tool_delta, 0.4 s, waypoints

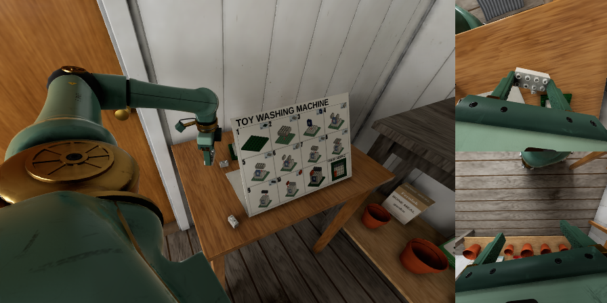R 400 331 -81, 0 100 0, -57 0 82, 110. L -64 467 501, 1 100 1, 9 -1 100, 62. Base. Head 55 42. Camera 1296, 0 67 74, 100 0 0

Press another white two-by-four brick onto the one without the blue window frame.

R500500500 L483544470500501436490 B500500500
